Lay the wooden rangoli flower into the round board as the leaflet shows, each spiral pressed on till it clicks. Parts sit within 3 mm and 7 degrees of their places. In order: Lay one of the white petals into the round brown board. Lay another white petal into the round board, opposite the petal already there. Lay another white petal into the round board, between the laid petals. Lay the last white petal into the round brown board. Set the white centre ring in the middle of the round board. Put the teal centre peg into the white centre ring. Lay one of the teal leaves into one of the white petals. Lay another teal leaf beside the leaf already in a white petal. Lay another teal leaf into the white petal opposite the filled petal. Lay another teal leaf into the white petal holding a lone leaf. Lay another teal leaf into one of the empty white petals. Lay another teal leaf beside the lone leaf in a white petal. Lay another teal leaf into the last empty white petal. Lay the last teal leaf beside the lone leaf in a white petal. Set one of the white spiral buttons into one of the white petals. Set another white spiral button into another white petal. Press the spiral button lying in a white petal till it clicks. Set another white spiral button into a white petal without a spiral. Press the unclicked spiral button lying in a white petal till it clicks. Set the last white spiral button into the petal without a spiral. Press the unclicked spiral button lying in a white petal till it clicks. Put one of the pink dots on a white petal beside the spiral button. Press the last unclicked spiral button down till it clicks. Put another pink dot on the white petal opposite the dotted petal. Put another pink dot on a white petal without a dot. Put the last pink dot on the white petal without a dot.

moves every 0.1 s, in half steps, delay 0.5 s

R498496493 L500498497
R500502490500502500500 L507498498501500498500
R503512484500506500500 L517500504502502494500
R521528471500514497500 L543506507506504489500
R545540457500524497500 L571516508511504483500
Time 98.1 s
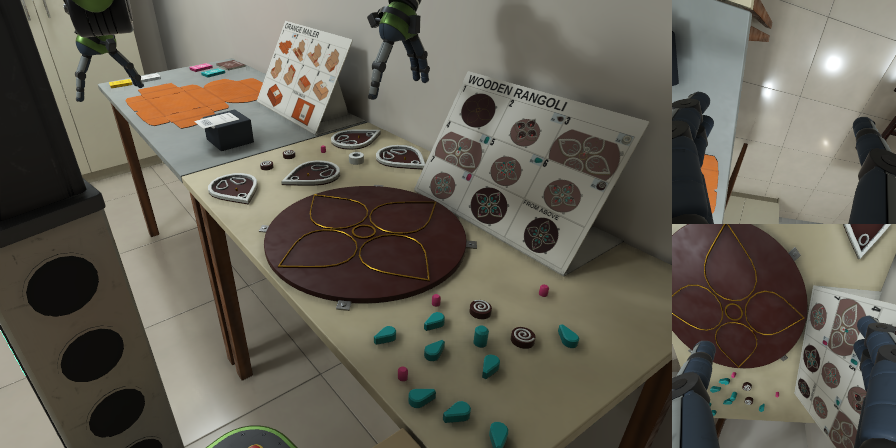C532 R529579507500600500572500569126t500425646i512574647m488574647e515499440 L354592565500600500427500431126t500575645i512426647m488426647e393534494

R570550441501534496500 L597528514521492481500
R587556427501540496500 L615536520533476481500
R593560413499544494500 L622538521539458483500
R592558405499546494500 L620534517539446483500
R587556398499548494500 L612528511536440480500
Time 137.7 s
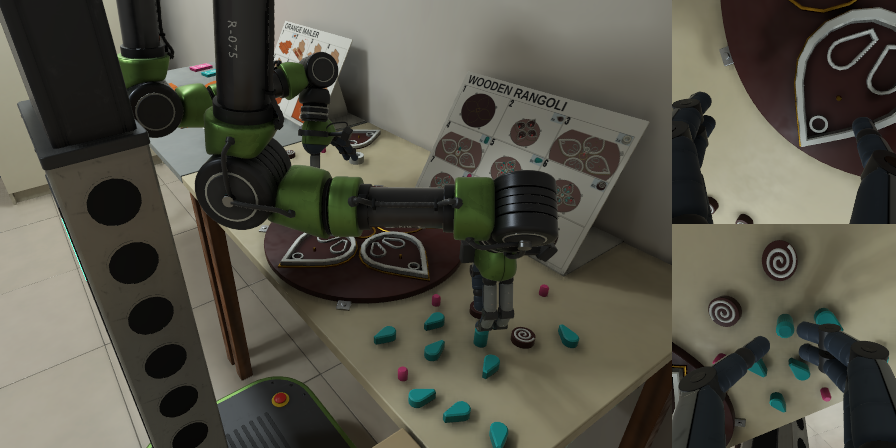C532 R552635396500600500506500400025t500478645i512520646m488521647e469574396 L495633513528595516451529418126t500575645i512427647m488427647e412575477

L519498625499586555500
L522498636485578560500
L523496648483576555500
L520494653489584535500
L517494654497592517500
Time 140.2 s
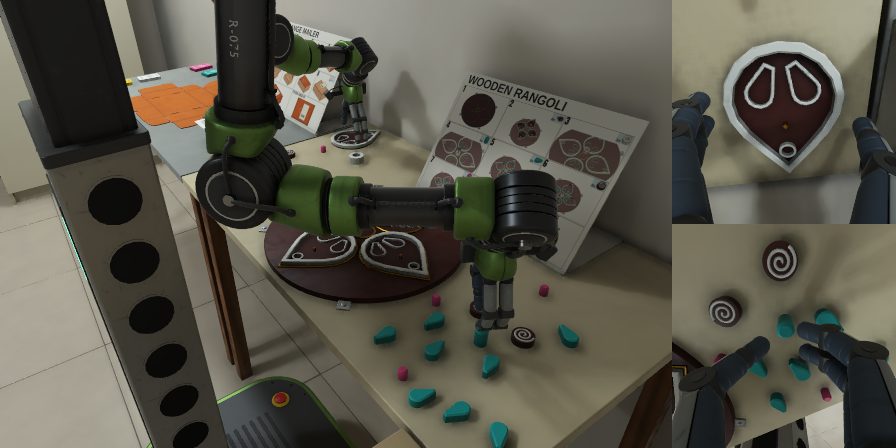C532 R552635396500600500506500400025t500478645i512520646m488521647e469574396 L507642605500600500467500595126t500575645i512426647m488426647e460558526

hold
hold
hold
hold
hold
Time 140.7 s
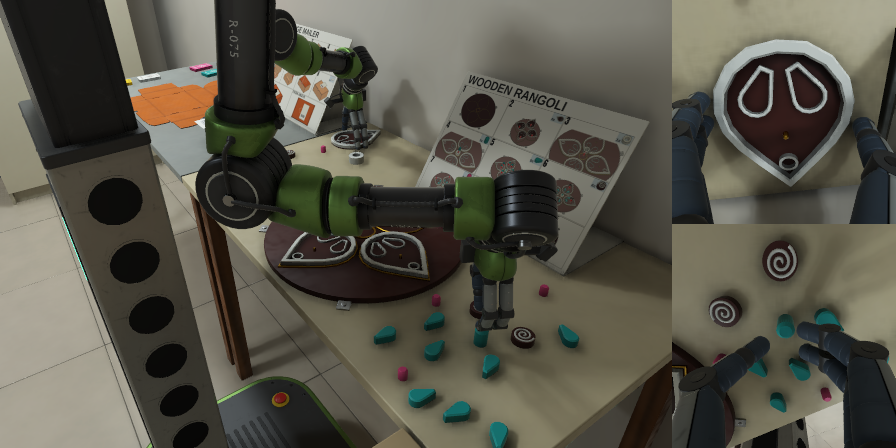C532 R552635396500600500506500400025t500478645i512520646m488521647e469574396 L507647605500600500468500595126t500575645i512426647m488426647e461556528

hold
L497498496
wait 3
Lt500495500i500504500m500504500
L498498499t500494500i500505500m500505500
Lm500505500
Lt500495500i500504500m500504500
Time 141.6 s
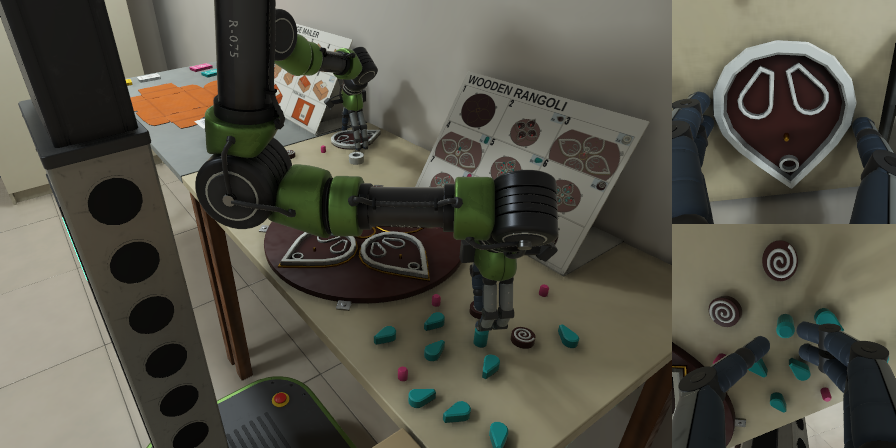C532 R552635396500600500506500400025t500478645i512520646m488521647e469574396 L507647605500600500468500595126t500575645i512426647m488426647e461556528

Lt500500501i500499500m500505500
Lt500494502i500504501m500503501
Lt500488503i500508502m500507502
Lt500482503i500512503m500510503
L498494499t500484503m500511503
L498478499i500513503m500513503
L498456492
L499430469
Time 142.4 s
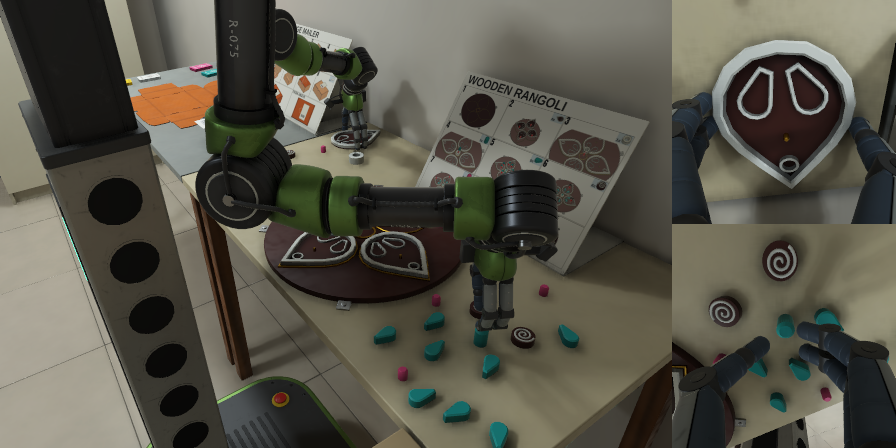C532 R552635396500600500506500400025t500478645i512520646m488521647e469574396 L507647605500600500468500595122t500570645i512430647m488432646e461556528

L499416436500498500500
L500432397
L500458365
L503482348498498499500
L505494344498496499500
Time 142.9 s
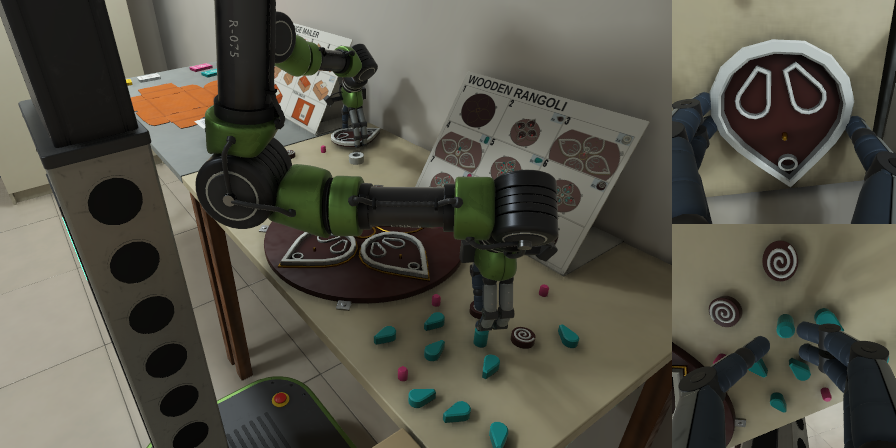C532 R552635396500600500506500400025t500478645i512520646m488521647e469574396 L507644605500600501468499595119t500567646i512430646m488432647e460558526

L509498345
L514500345499496502500
L518500345
L523502345
L528502348497496501500
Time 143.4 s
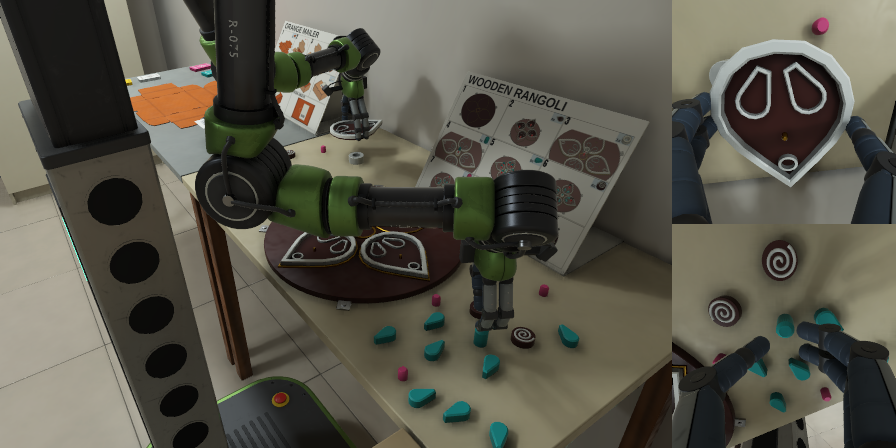C532 R552635396500600500506500400025t500478645i512520646m488521647e469574396 L507632587500600501467499594119t500567646i512430646m488432647e449569507

L534500349
L540500351498496499500
L543500350
L546500352498498499500
L550502354498498499500
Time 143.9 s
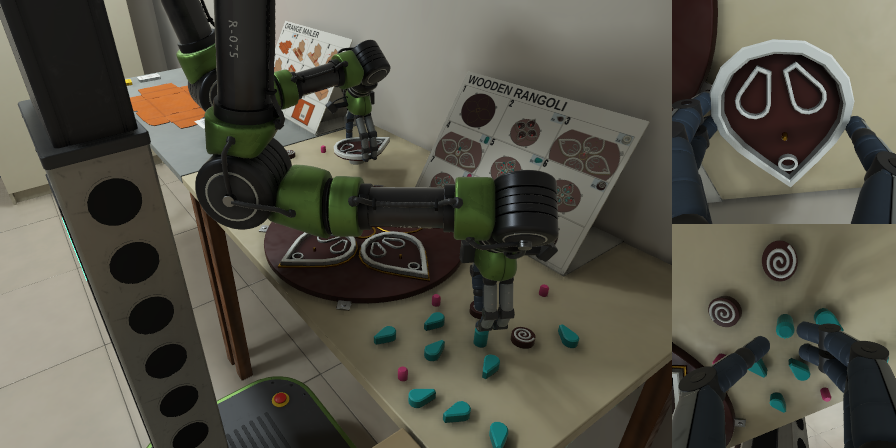C532 R552635396500600500506500400025t500478645i512520646m488521647e469574396 L510631549500600501464499593119t500567646i512430646m488432647e440574492

L552508357
L552516366497498501500
L543530395497498501500
L527540431
L512532466
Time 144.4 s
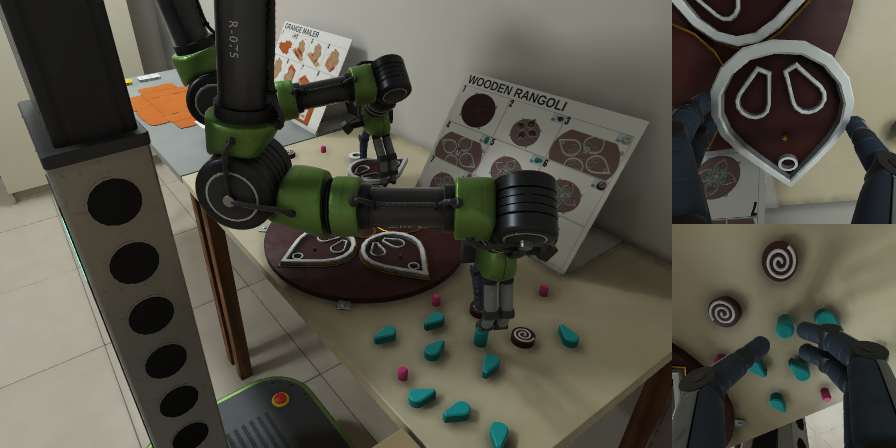C532 R552635396500600500506500400025t500478645i512520646m488521647e469574396 L519631516500600501462499593119t500567646i512430646m488432647e440574486

L503516486
hold
hold
hold
hold
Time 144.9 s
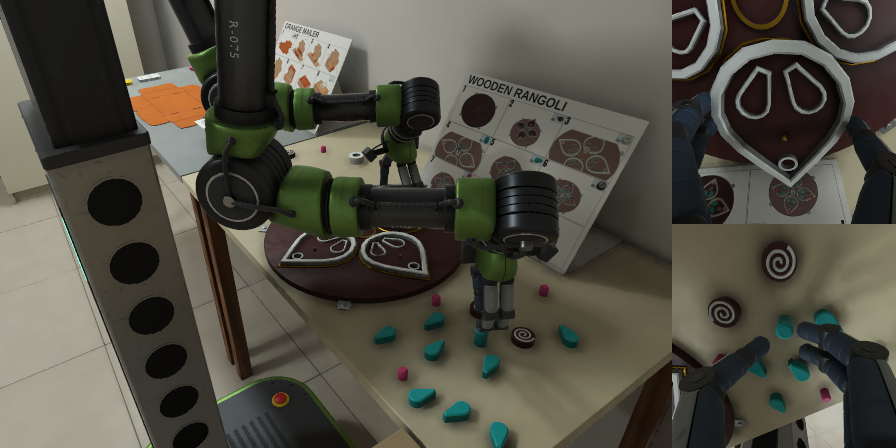C532 R552635396500600500506500400025t500478645i512520646m488521647e469574396 L529636490500600501461499592119t500567646i512430646m488432647e451572481

hold
hold
L498500503
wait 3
L499506502
L499514502501502498500t500487502i500514503m500514503
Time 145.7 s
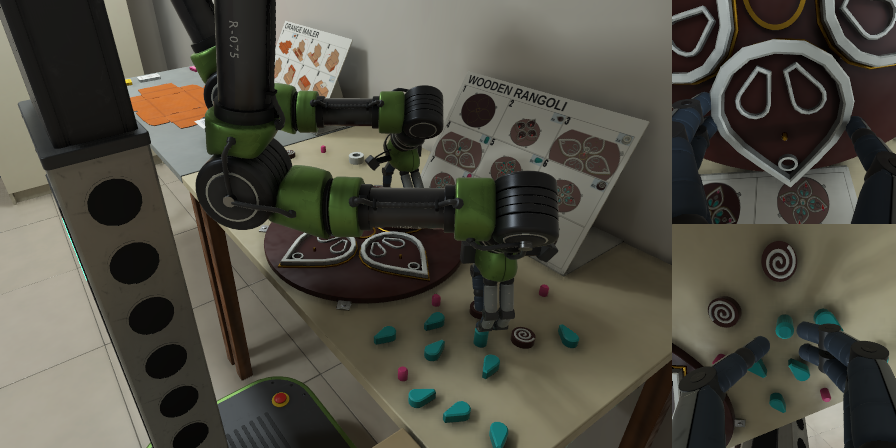C532 R552635396500600500506500400025t500478645i512520646m488521647e469574396 L530639488500600500461500592119t500567646i512430646m488432647e452572481

L499520502
L497520501501504498500
L497516501
L497514501
L499510502500500500500
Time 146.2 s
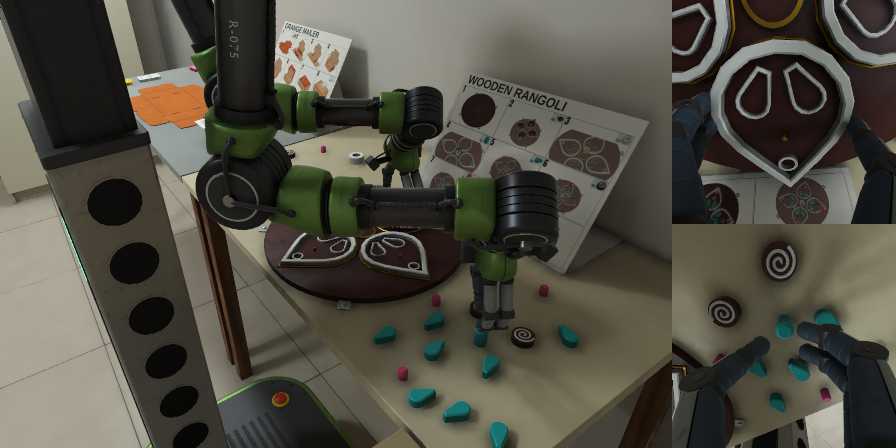C532 R552635396500600500506500400025t500478645i512520646m488521647e469574396 L530639489500600500461500592119t500567646i512430646m488432647e452572481

hold
L497502501
L497502501
hold
hold
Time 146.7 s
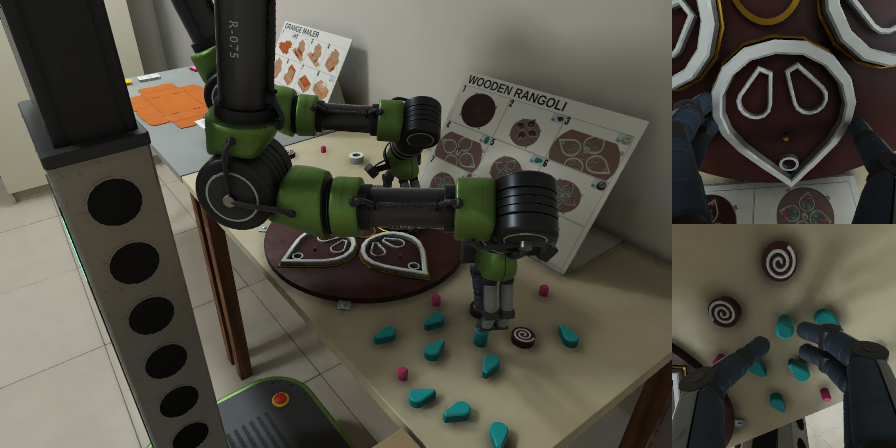C532 R552635396500600500506500400025t500478645i512520646m488521647e469574396 L530644489500600501463500593119t500568645i512431647m488433647e452572481

L497498501t500485503m500512503
L497494501
L497488501
L497484501
hold
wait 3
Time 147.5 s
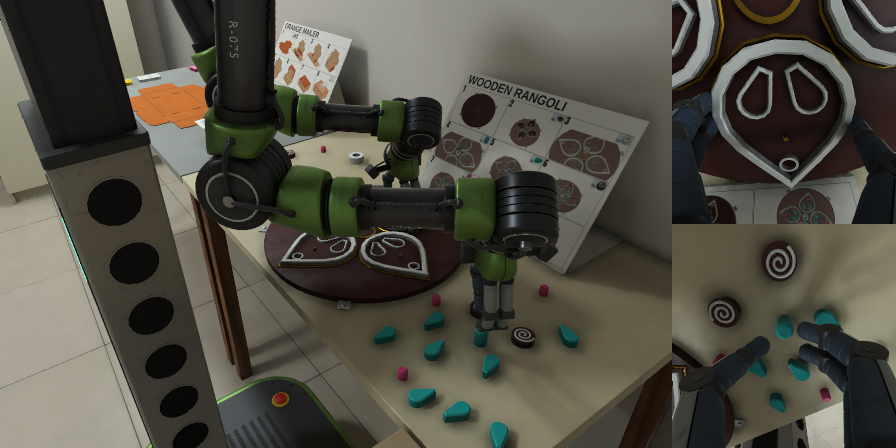C532 R552635396500600500506500400025t500478645i512520646m488521647e469574396 L530644489500600501462500593119t500568645i512431647m488433647e452571481

L498500499
L498502499499500497500
L498502499
L498502499
L498506499
L498508499
L497508501
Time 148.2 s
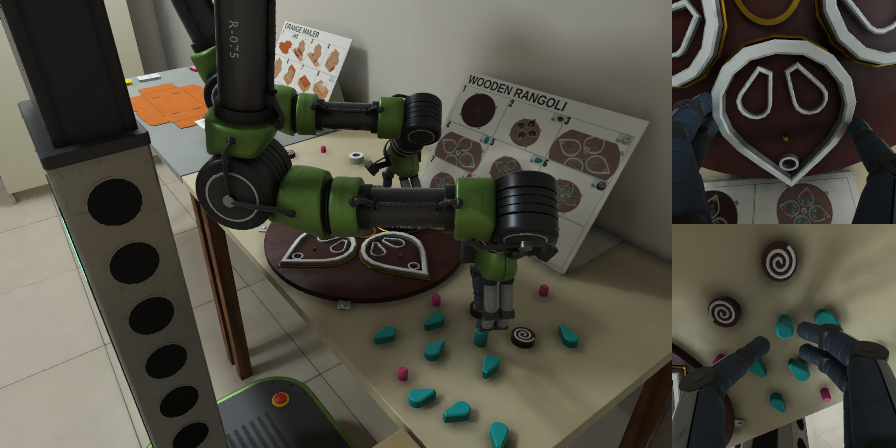C532 R552635396500600500506500400025t500478645i512520646m488521647e469574396 L530642489500600500462500593119t500568645i512431647m488433647e452572481

L497506501
hold
hold
hold
Lt500492502i500506502m500506502
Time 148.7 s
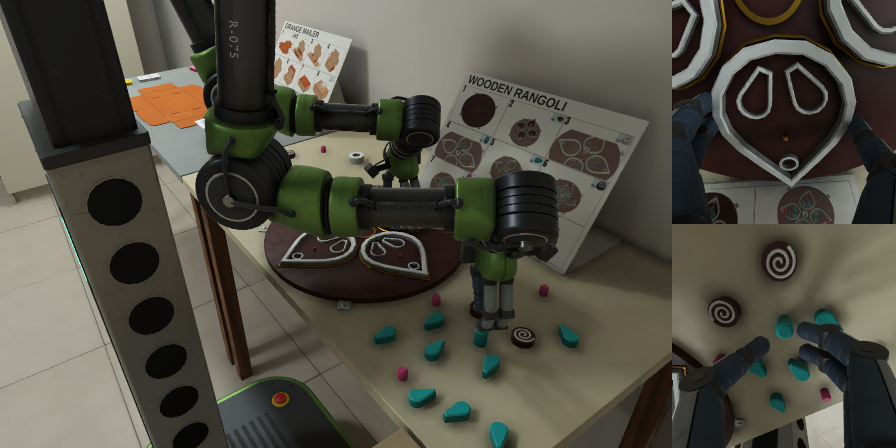C532 R552635396500600500506500400025t500478645i512520646m488521647e469574396 L530643489501600500462500593119t500568645i512431647m488433647e452572481

Lt500499500i500500501m500500501
Lt500502500i500499500m500499500
Lt500503500i500498500m500498500
Lt500504500i500497500m500497500
Lt500506500m500496500
Lt500504500
Lt500502501i500501500m500499500
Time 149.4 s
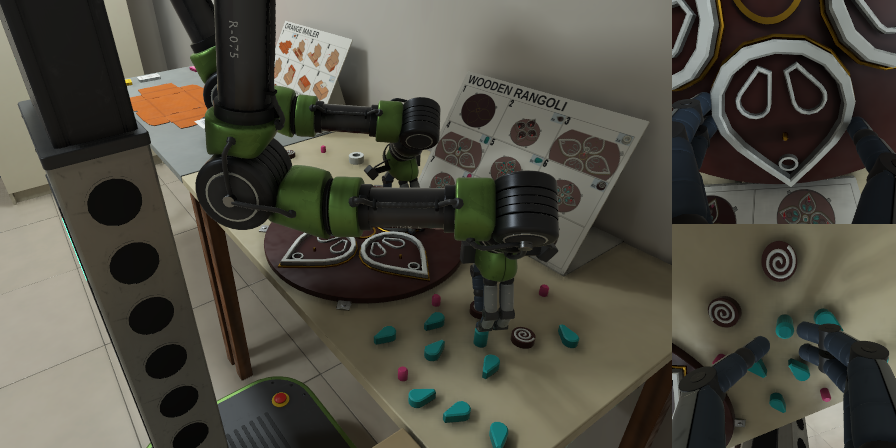C532 R552635396500600500506500400025t500478645i512520646m488521647e469574396 L530644489501600500462501593121t500568645i512429646m488431647e452572481

L498496499t500499501m500501500
L499492497m500501500
L499486497
L498480499
L497474501
L497470501
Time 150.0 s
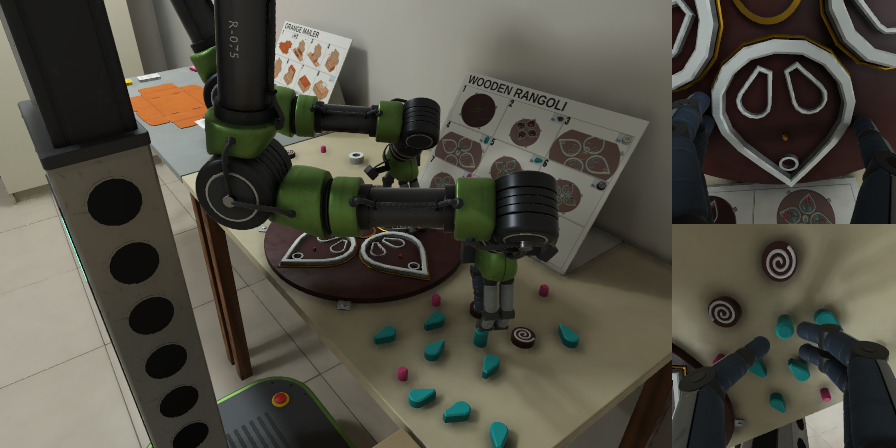C532 R552635396500600500506500400025t500478645i512520646m488521647e469574396 L530644489501600500462500593126t500575645i512426646m488426647e452572481

L497472501
hold
hold
hold
L495484513500484500500t500496500i500505500m500504500
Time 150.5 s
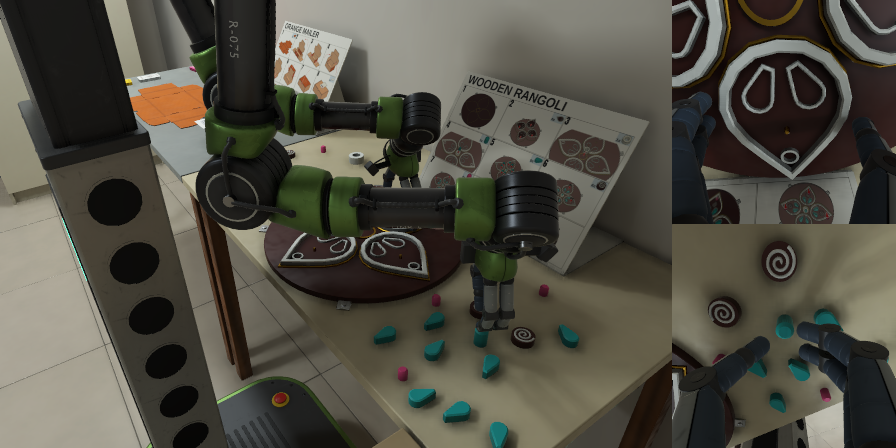C532 R552635396500600500506500400025t500478645i512520646m488521647e469574396 L530641488501600500463500593126t500574645i512428646m488427647e451572481

L489472533499468497500t500488500i500513500m500511500
L481468567497444485500t500488500m500511500
L470478595498426471500t500489500i500512500m500510500
L463488610495412463500t500489500i500512500m500510500
L461494607492406461500t500489500i500512500m500510500
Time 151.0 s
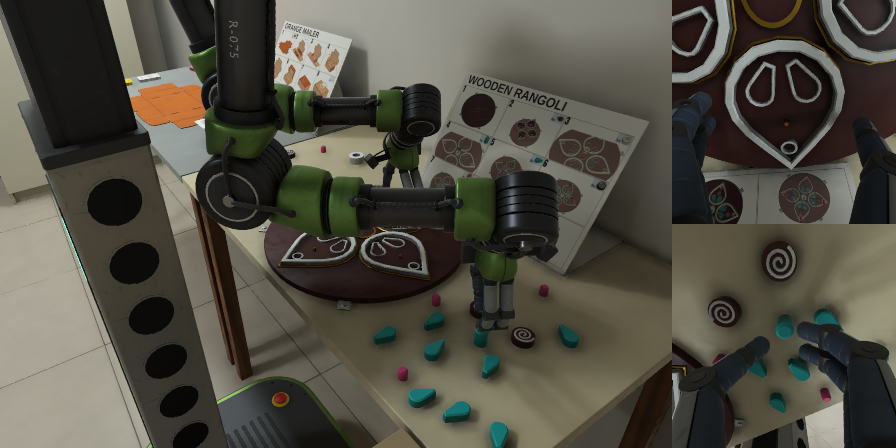C532 R552635396500600500506500400025t500478645i512520646m488521647e469574396 L530638488501600500463500593126t500574645i512428646m488427647e451572481

L466498598491402463500t500489500i500512500m500510500
L470500586487402465500t500489500i500512500m500510500
L474500579485400469500t500489500i500512500m500511500
L477500574482400474500t500489500i500512500m500511500
L479498571480398478500t500489500i500505500m500511500
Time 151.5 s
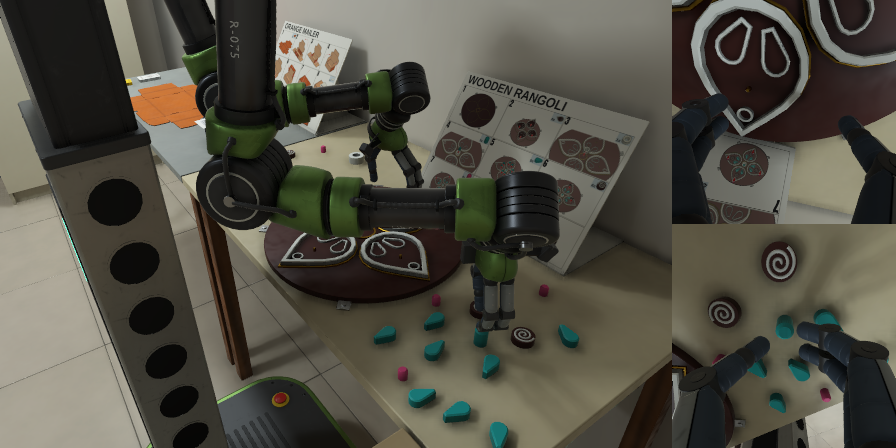C532 R552635396500600500506500400025t500478645i512520646m488521647e469574396 L527633501512599501432508573103t500561646i512442647m488440647e444574485

L477500570479398481500t500495500i500505500m500511500
L477498570476398486500t500495500i500504500m500505500
L479498571473398492500t500499500i500501500m500501500
L481498572471398498500t500495499i500503500m500502499
L480498576469398503500t500497500
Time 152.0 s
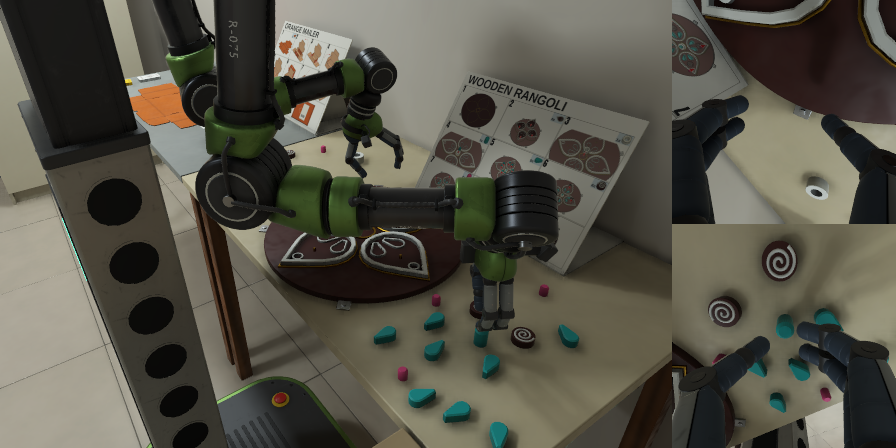C532 R552635396500600500506500400025t500478645i512520646m488521647e469574396 L521633523536592512407537498066t500543646i512461647m488457647e436575488

L478498584466400508500t500496499i500503499m500504499
L476498592462402515500t500499500i500501500m500501500
L475502603460410523500
L473508606458418527500t500501500
L476522592468432521500
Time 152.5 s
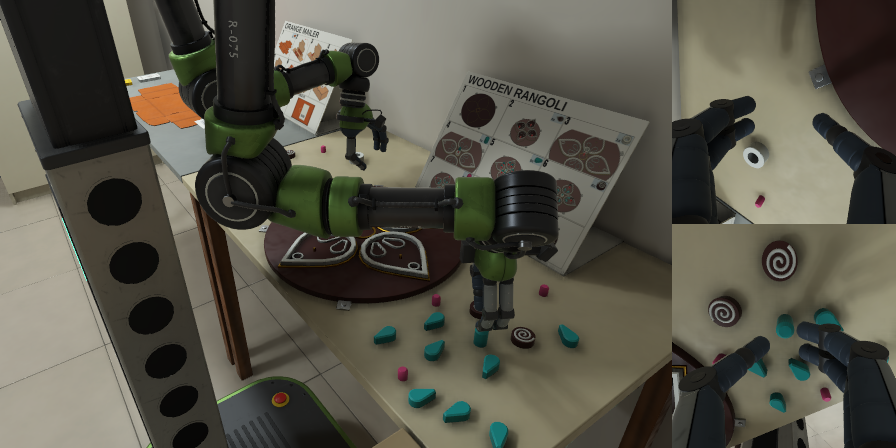C532 R552635396500600500506500400025t500478645i512520646m488521647e469574396 L516633539531593522443537427053t500535646i512466647m488465647e437575493

L482532565482446511500
L488526534495466504500
hold
hold
hold
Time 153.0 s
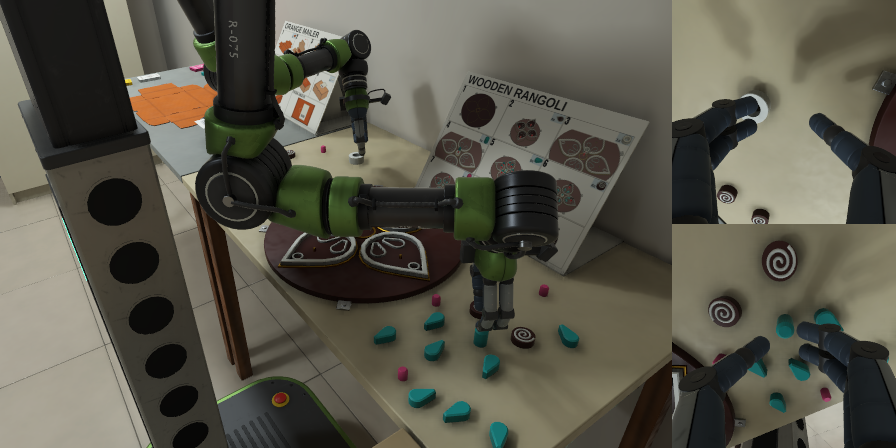C532 R552635396500600500506500400025t500478645i512520646m488521647e469574396 L511634560506600507507506400048t500533645i512468647m488467646e449569511

hold
hold
hold
L498508499
L497518496
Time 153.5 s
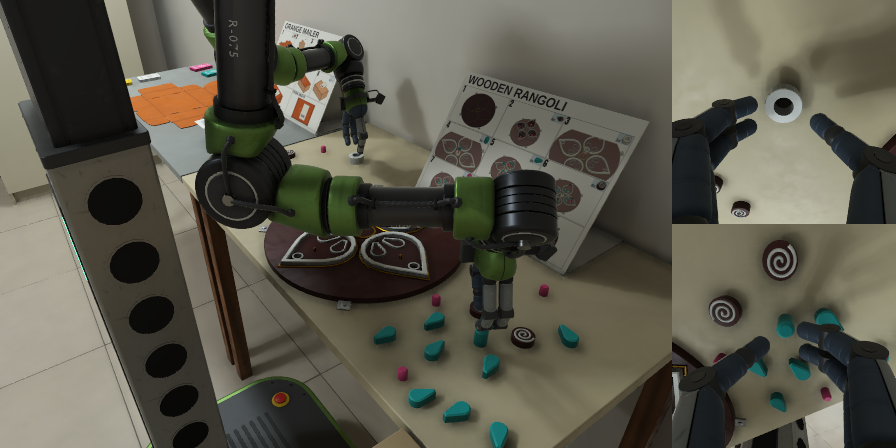C532 R552635396500600500506500400025t500478645i512520646m488521647e469574396 L508638569500600499532499405049t500533645i512468647m488467646e451565519

L499524497
L499524497
L498522499
L498522499
L498514499
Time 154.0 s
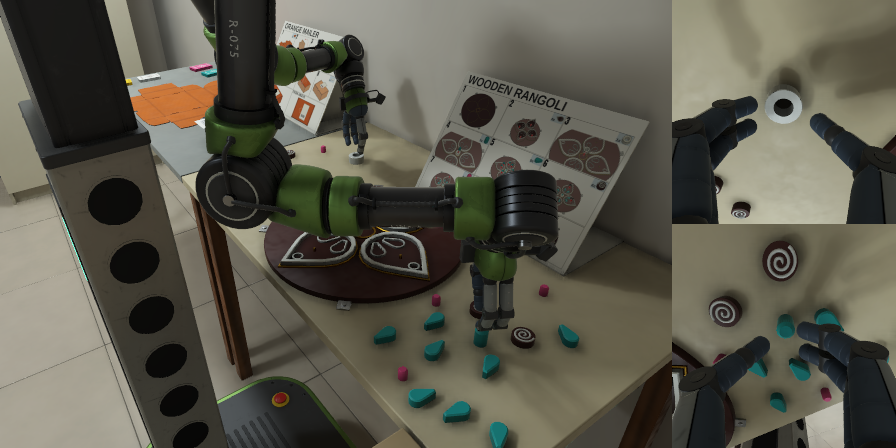C532 R552635396500600500506500400025t500478645i512520646m488521647e469574396 L508639569500600500531500405049t500533645i512468647m488467646e451565519

L498508499
hold
hold
L499500497
hold
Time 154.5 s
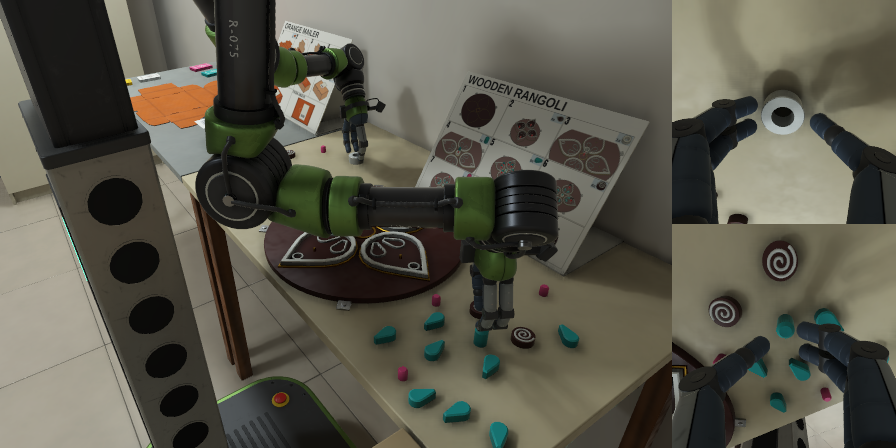C532 R552635396500600500506500400025t500478645i512520646m488521647e469574396 L508644569500600500531500405049t500533645i512468647m488467646e452564520

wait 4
L499498497
hold
hold
Lt500495500i500505500m500505500
hold
Li500505500
L498498499t500495500i500505500m500505500
Lt500495500i500505500m500505500
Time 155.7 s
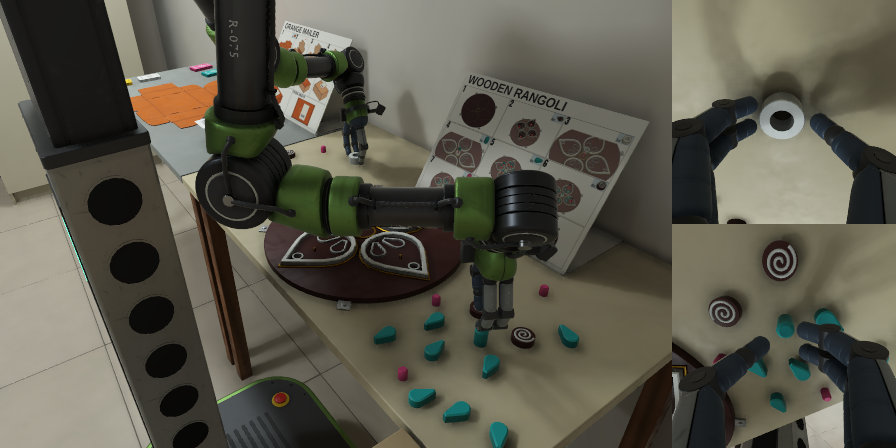C532 R552635396500600500506500400025t500478645i512520646m488521647e469574396 L509645569500600500531500405049t500533645i512468647m488467646e452564520

Li500505500m500505500
Lt500499500i500501500m500501500
Lt500496499i500503499m500503499
Lt500493498i500505499m500504499
hold
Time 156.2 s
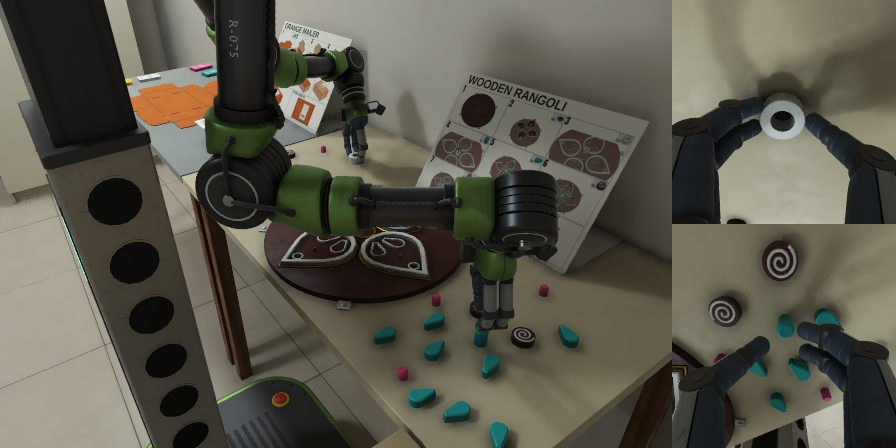C532 R552635396500600500506500400025t500478645i512520646m488521647e469574396 L509645569500600500531500405037t500528645i512474647m488473646e452564520

Lt500493498i500506499m500505499
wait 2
R498496499 L498494499
R498484499e503486499 L498482499e500486500
R498466499e503468499 L498466499e500468500
R498448499e503454499 L498448499e498454499
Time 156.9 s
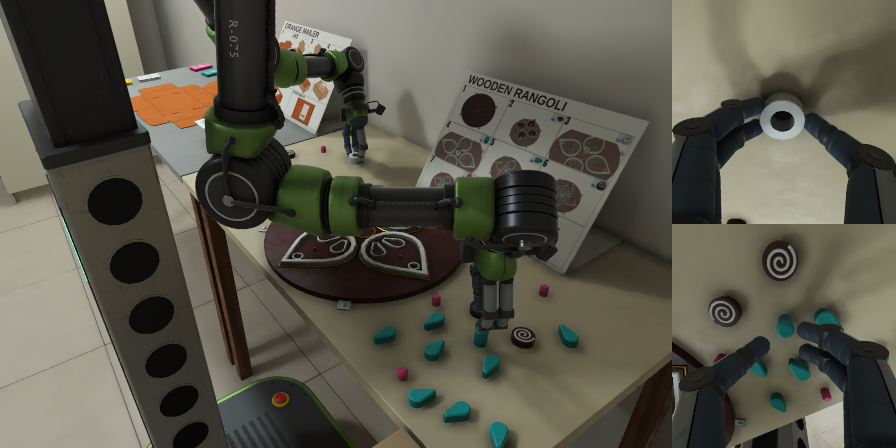C532 R552635396500600500506500400025t500478645i512520646m488521647e469574396 L509645569500600500531500405035t500526645i512475647m488474647e452564520

R499440497e501450498 L498440499e498450499
R499442497e503450499 L499440497e498452499
R498448499e503452499 L499446497e500450500
R498450499e503452499 L499450497e500450500
R498452499e501452498 L498452499e501450503
R498454499e503452499 L498452499e501450503
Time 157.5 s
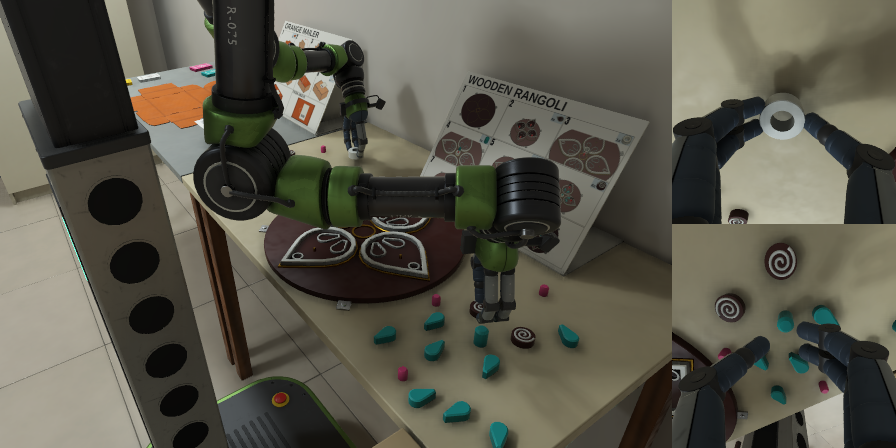C532 R552631396500600500506500400025t500478645i512520646m488521647e469570396 L508642569500600500531500405035t500526645i512475647m488474647e452560520

R498458499e503452499 L498456499e501450503
R498468499e503456499 L498466499e504452505
hold
hold
hold
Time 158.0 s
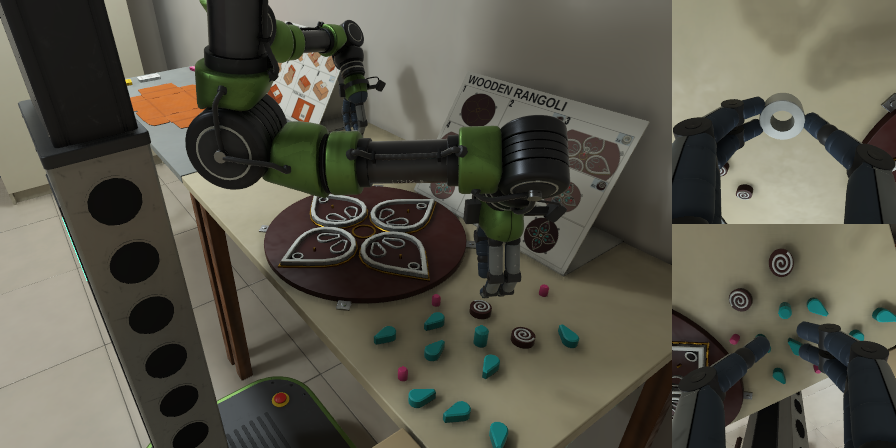C532 R552618396500600500506500400025t500478645i512520646m488521647e469559396 L508628568500600500531500405035t500526645i512475647m488474647e452549520

hold
hold
R498520499 L498500478501502498500
R498546499 L498502458501504498500
R498582499 L499506424500508500500
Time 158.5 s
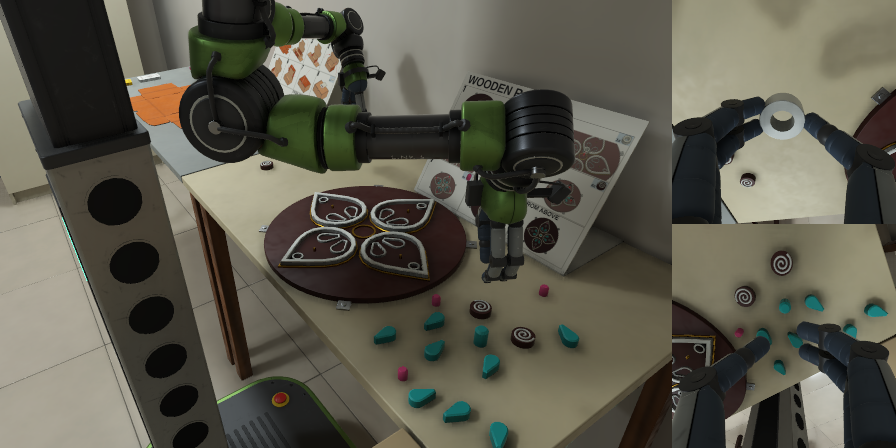C532 R552612396500600500506500400025t500478645i512520646m488521647e469551396 L508622569500600500531500405035t500526645i512475647m488474647e452541520

R498604499 L500508397500512500500
R498604499 L501512372500518500500
R499584497 L499514362500522500500
R499550497 L499514359500524500500
R498522499 L499514359498524499500
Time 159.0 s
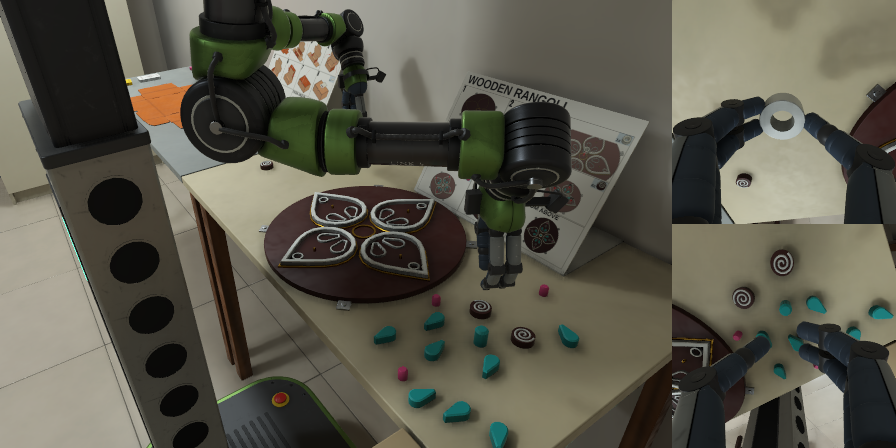C532 R552617396500600500506500400025t500478645i512520646m488521647e469551396 L508623564500600500530500405035t500526645i512475647m488474647e451542518

L499514359498524499500
L499512359498526499500
L499510359498526499500
L499510359498526499500
L500512360498524499500
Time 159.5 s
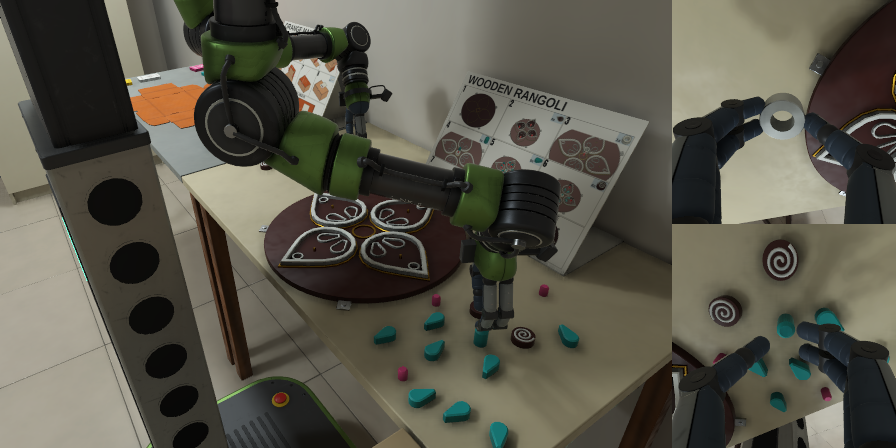C532 R552635396500600500506500400025t500478645i512520646m488521647e473552395 L509625539500600501517501401035t500526645i512475647m488474647e443550500

L500516360498522499500
L498522364498520499500
L500526374498518499500
L498534401498514499500
L500536431498510499500
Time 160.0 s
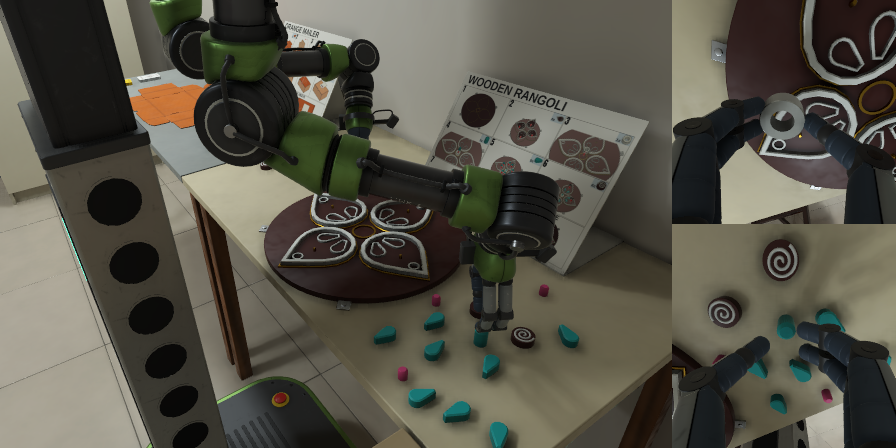C532 R552636396500600500506500400025t500478645i512520646m488521647e473552395 L509628504500600500496500400035t500526645i512475647m488474647e434552488

L499526465
L499512486
hold
hold
hold
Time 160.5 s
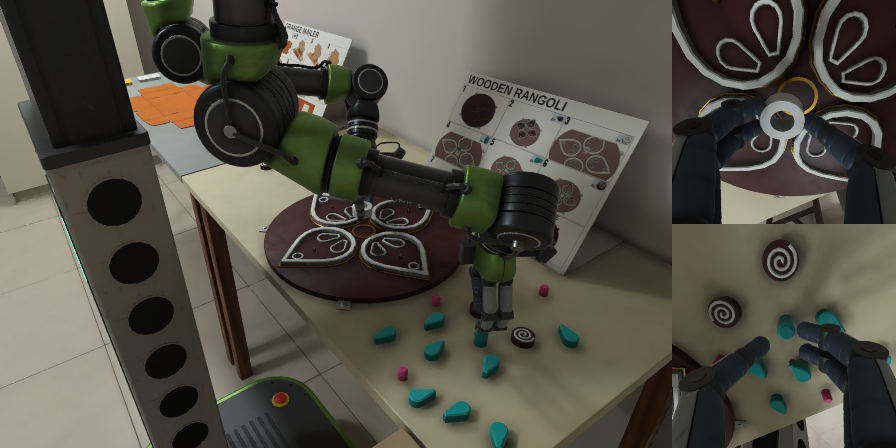C532 R552636396500600500506500400025t500478645i512520646m488521647e473552395 L509633479500600501482501402035t500526645i512475647m488474647e430553485

hold
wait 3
R498508499 L499506502
R498516499 L499514502502500497500
R498524499 L497520501
R498524499 L498520499
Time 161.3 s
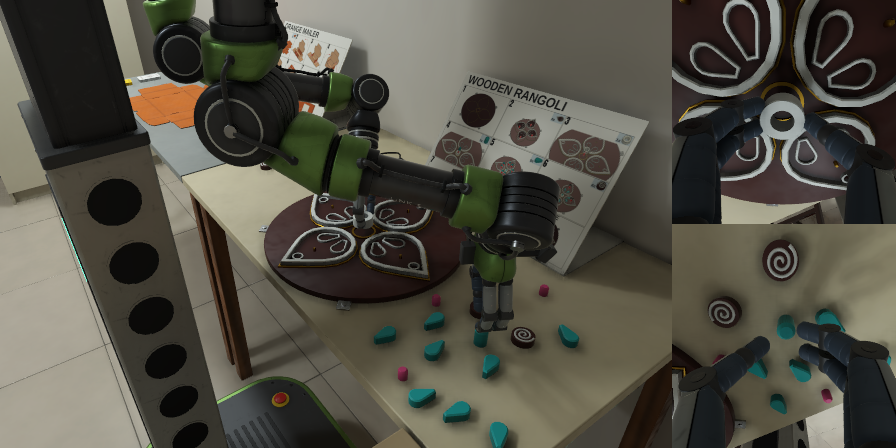C532 R552636396500600500506500400025t500478645i512520646m488521647e473552395 L509637474500600500480500402035t500526645i512475647m488474647e431553484

R498524499 L498518499t500494499i500507498m500506499
R497520501 L498514499
R497514501 L498510499
R497508501
R498504499 L498502499
hold
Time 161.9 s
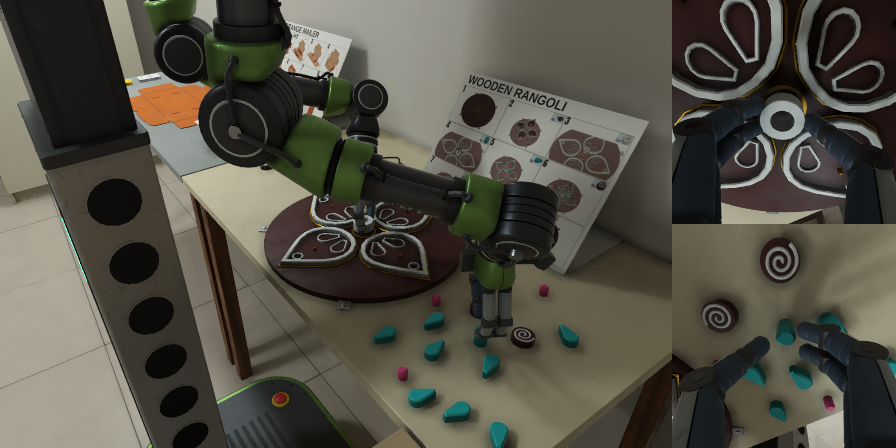C532 R552640396500600500506500400025t500478645i512520646m488521647e475552394 L509640474501600501480501402035t500526645i512475647m488474647e432553484

hold
hold
Rt500505500i500496500m500495500 Lt500497499i500503499m500502499
Lt500501500i500501500m500501500
Ri500496500m500495500 Lt500502500i500498500m500498500
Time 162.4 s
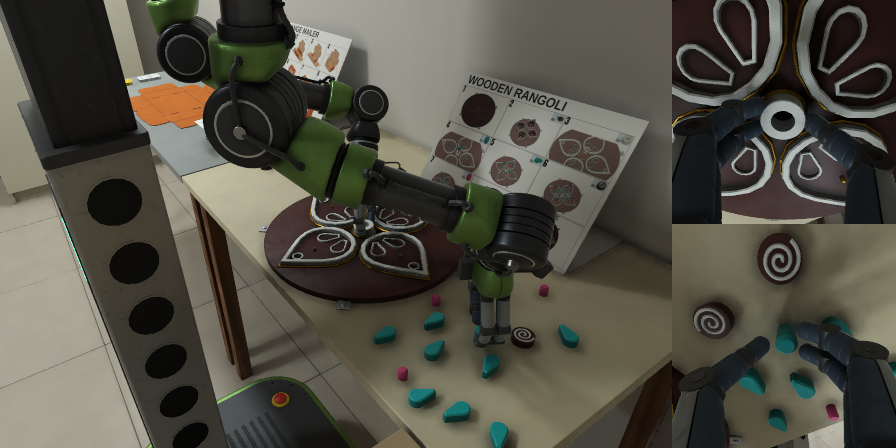C532 R552643396500600500506500400025t500478645i512520646m488521647e476552394 L510642474502600501480501402035t500527645i512475647m488475647e433553484

Rt500505500i500496500m500495500 Lt500503500i500497500m500497500
Rt500505500i500496500m500495500 Lt500504500i500496500m500496500
Rt500502500i500496500m500495500 Lt500503500
Ri500499500m500499500 Li500497500
Rt500504498i500498499m500497498
Rt500506498i500498499m500496498
